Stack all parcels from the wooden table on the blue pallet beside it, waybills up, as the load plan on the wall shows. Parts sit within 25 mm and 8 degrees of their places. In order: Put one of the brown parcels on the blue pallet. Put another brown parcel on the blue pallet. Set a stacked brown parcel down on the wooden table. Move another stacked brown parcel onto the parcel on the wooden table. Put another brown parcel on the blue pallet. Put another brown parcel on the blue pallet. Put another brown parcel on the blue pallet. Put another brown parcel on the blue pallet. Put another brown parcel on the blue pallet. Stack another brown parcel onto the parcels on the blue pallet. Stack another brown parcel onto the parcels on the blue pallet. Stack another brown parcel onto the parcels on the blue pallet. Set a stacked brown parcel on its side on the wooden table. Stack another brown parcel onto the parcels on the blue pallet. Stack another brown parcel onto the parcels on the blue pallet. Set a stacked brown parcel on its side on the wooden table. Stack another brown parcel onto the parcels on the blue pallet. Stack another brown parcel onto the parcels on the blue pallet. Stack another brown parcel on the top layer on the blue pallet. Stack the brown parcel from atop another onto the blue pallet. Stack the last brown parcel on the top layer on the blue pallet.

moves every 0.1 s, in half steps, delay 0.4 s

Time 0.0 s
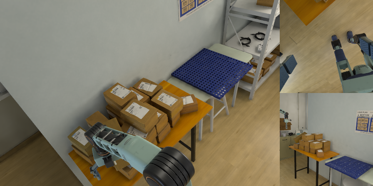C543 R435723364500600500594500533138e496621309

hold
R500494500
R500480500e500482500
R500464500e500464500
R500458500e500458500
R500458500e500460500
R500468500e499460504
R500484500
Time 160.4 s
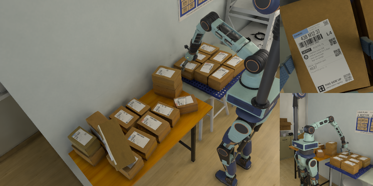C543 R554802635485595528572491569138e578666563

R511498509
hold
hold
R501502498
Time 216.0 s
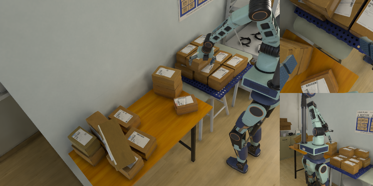C543 R567752569489591539599511501138e617625501

R480490394499480495500
R478492393500480496500e528500479
R477492395500480496500e521492500
R478490393499480495500e511490513
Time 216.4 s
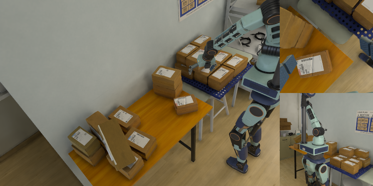C543 R562750546486591538598508517138e627626489

R481492401500480496500e503490515
R480492403499482497500e498496511
R483492421499486497500e497500501
R489494447499490497500e499502495
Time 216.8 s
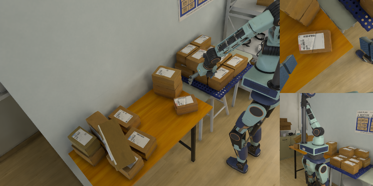C543 R557748522484592536595504532138e633625484

R494498471498494499500
hold
hold
hold
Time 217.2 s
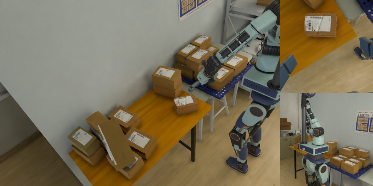C543 R554746503482592535590501544138e634625485

hold
Re493494517
Re489490528
Re488490530
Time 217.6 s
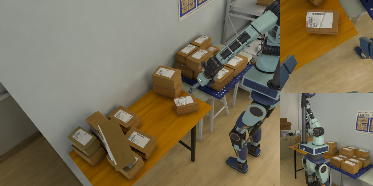C543 R553746501481592534589501545138e634625484

hold
hold
hold
hold
